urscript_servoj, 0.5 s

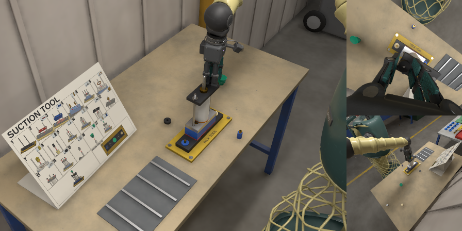R joints 139 45 39 130 -70 -62 -103, 553 -201 244, 0 0 -100, 21 98 0, 33. Torso joints 631. Base. Camera 521 848 1058, 11 -71 -69, -99 -16 1
servoj([2.4332, 0.7900, 0.6839, 2.2771, -1.2224, -1.0817, -1.7914])
rq_move(179)
set_torso([0.631])
set_base([0.000, 0.000, 0.0000])

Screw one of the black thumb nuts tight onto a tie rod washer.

servoj([2.4140, 0.8030, 0.7055, 2.2766, -1.2332, -1.0986, -1.9449])
set_torso([0.632])
set_base([0.000, 0.000, 0.0002])
